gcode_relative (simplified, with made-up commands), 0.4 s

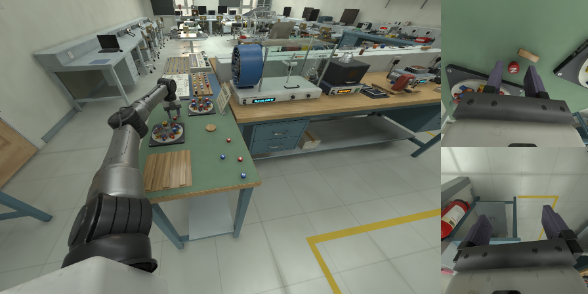R 364 -513 236, 0 0 -100, 0 100 0, 94. L 202 888 30, 0 0 -100, 100 7 0, 41. Base. Head 69 45. Camera 189 77 511, 25 67 -70, 93 -36 0

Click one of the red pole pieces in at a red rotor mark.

T2 G91 G1 X-0.9 Y-0.7 Z-11.3
